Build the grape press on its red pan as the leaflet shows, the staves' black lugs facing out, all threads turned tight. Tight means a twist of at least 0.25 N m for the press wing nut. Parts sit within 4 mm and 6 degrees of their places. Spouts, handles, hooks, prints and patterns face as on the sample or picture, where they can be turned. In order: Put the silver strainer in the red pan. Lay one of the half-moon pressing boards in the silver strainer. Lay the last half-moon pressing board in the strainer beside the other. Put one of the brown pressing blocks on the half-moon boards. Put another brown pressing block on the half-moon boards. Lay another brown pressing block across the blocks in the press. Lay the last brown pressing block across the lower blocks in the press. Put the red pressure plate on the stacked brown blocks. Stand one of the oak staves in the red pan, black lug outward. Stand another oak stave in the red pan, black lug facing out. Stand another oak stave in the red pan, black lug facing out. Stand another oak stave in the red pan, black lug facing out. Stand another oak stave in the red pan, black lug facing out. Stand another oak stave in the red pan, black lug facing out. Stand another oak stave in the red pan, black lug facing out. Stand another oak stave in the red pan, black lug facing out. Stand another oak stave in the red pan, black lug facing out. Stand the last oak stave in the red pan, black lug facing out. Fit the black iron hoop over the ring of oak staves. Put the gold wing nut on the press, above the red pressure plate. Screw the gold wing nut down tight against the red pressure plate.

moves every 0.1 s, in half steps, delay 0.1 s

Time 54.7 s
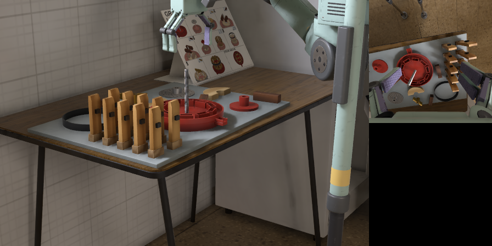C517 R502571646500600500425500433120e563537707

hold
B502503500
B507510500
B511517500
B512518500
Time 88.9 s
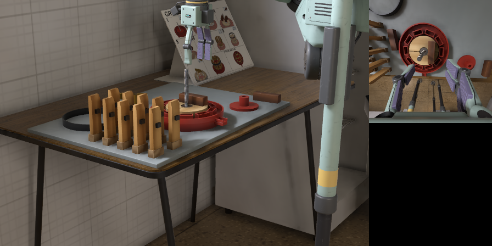C517 R503584688499600500551501586080e584547717

R401538541500452500500
R403544542500452502500
R401546543502450502500
R401546541502452502500
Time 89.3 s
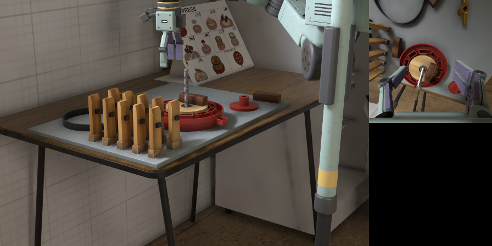C517 R483592697500600499518501598102e566552716

R401544541502452502500
R399546541502452500500
R401548541502452500500
R403548542504452503500
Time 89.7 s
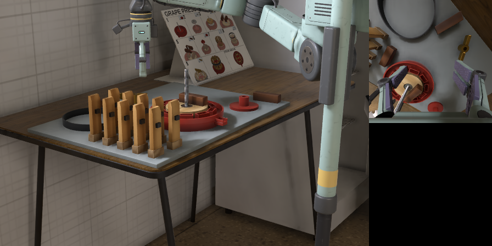C517 R462601706501600499483502599102e547558710

R408550541504454503500
R412554537502456502500
R425556531502464502500
R454548520504476503500
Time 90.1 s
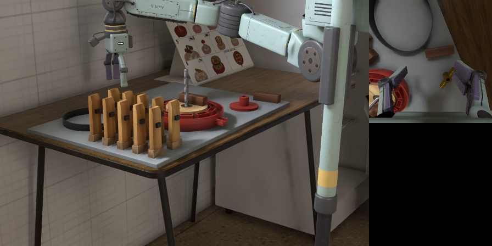C517 R445610713501600499456502590102e533562702

R476534512504488503500
R491518506
R496508501
hold
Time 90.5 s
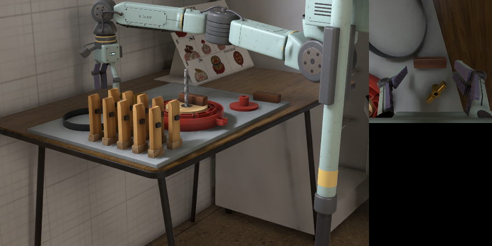C517 R439617716500600499446501584102e526565696

hold
R500518498500498500500
R499536496
R501540496
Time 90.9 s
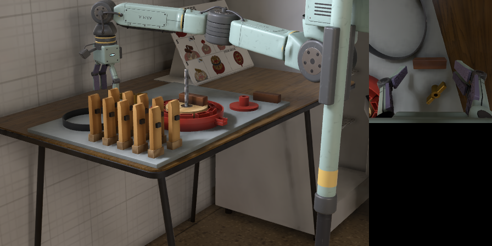C517 R438618716500600500445500584102e526566697

R500530498502500500477
R500516500
R500508500
hold
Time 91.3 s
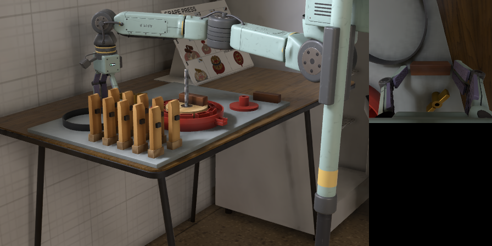C517 R438625715500600501445499584093e527569698

hold
hold
R502482498
R509462494500498500500
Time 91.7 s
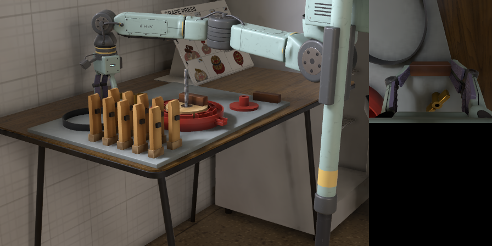C517 R438625715500600501445499584087e527569698

R532440479500494500500
R555432465500490500500
R576442450498488498500
R585460442498486498500
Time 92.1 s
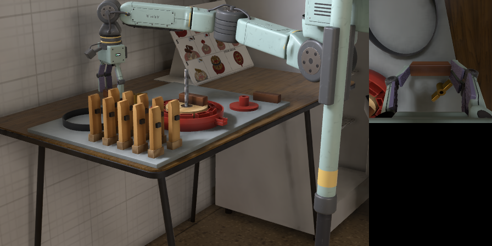C517 R447613710499600501441498581087e539562706

R590478439498484498500
R595484435498482498500
R594488437496484497500e573504533
R592490437496484497500
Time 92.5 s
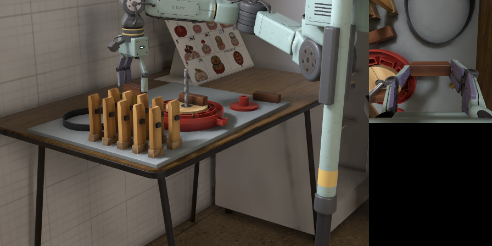C517 R466608697499600502432498573087e556560714

R592490437498484498500
R592492437498484498500
R588496440498484498500
R576502448498486498500
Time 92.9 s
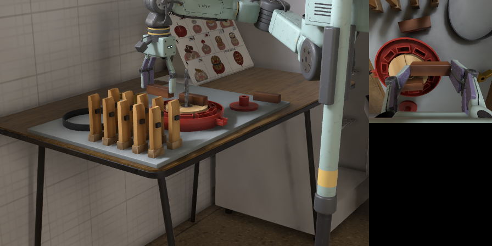C517 R485606684499600501424498565087e569560718

R555508463498490498500
R530512479
R512510490498498500500
hold
